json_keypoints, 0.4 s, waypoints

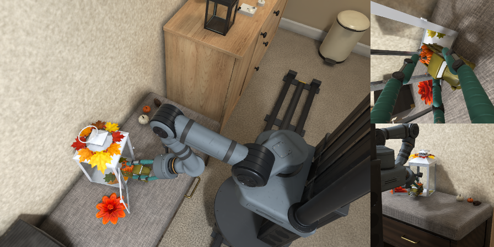R 560 205 89, 81 22 -55, -4 -91 -41, 61. Base. Camera 180 535 1152, 24 -50 -83, -88 -47 3
{"arm": {"points": [463.8, 179.3, 155.5, 562.0, 241.9, 106.0, 558.9, 168.6, 72.7]}, "base": [0.0, 0.0, 0.000]}

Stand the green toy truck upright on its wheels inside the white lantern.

{"arm": {"points": [517.5, 193.2, 153.4, 615.5, 249.1, 100.5, 612.7, 188.7, 73.2]}}
